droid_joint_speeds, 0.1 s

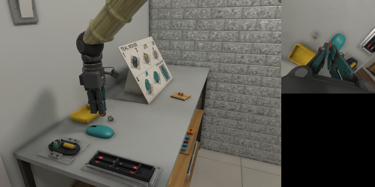R joints 135 -2 -24 88 22 -53 -29, 814 -408 849, -1 0 -100, 1 100 0, 9. Torso joints 453. Camera 591 237 1178, 9 -92 -38, -100 -9 -2

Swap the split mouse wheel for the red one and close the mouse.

[-0.28, -0.22, -0.01, -0.47, 0.19, -0.28, 0.65, 0.95, 0.005]
